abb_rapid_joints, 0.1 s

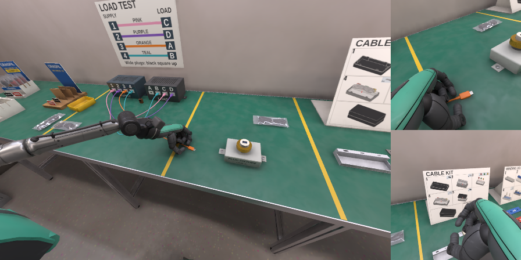R joints 125 73 -74 107 77 -89 78, 551 -329 320, 26 34 -90, 78 -62 0, 5, tips 17 32 107, 18 61 108, 6 43 74, -10 40 66, -22 39 60. L joints 63 80 -64 121 81 -37 34, 489 192 -4, -11 -45 -89, -97 22 1, 7, tips 18 -31 106, 18 -62 108, 6 -43 74, -10 -40 66, -22 -39 59. Torso joints 155. Base. Head 18 30. Camera 191 29 399, 68 27 -68, 31 -95 -8
T_ROB_R: MoveAbsJ [124.9,73.3,-74.3,106.7,77.1,-89.4,77.6], vmax, fine, tool0;
T_ROB_R: g_MoveTo 4.6;
T_ROB_R: Set_thumb [17.5,32.5,106.9];
T_ROB_R: Set_index [17.9,61.2,108.0];
T_ROB_R: Set_middle [6.3,43.0,73.6];
T_ROB_R: Set_ring [-10.3,40.1,65.7];
T_ROB_R: Set_little [-21.5,39.0,59.6];
T_ROB_L: MoveAbsJ [63.1,79.6,-64.2,120.7,81.4,-36.6,34.4], vmax, fine, tool0;
T_ROB_L: g_MoveTo 6.8;
T_ROB_L: Set_thumb [18.0,-31.0,106.4];
T_ROB_L: Set_index [18.3,-62.3,107.6];
T_ROB_L: Set_middle [5.8,-43.3,74.1];
T_ROB_L: Set_ring [-10.3,-40.1,65.9];
T_ROB_L: Set_little [-21.7,-39.2,59.4];
Set_torso [155.3];
Set_base [0.0,0.0,0.0];
Set_head [18.4,29.8];

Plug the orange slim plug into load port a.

T_ROB_R: MoveAbsJ [124.9,73.2,-74.3,106.6,77.1,-89.4,77.6], vmax, fine, tool0;
T_ROB_R: g_MoveTo 4.4;
T_ROB_R: Set_thumb [17.7,32.2,106.7];
T_ROB_R: Set_index [17.9,60.9,108.0];
T_ROB_R: Set_middle [6.3,43.1,73.8];
T_ROB_R: Set_ring [-10.3,40.0,65.6];
T_ROB_R: Set_little [-21.1,39.4,59.1];
T_ROB_L: MoveAbsJ [63.0,79.5,-64.3,120.6,81.4,-36.5,34.3], vmax, fine, tool0;
T_ROB_L: g_MoveTo 2.9;
T_ROB_L: Set_thumb [17.6,-33.2,106.4];
T_ROB_L: Set_index [18.3,-57.3,107.6];
T_ROB_L: Set_middle [5.8,-43.3,74.3];
T_ROB_L: Set_ring [-10.4,-40.1,65.5];
T_ROB_L: Set_little [-21.2,-39.7,58.7];
Set_head [18.3,29.8];
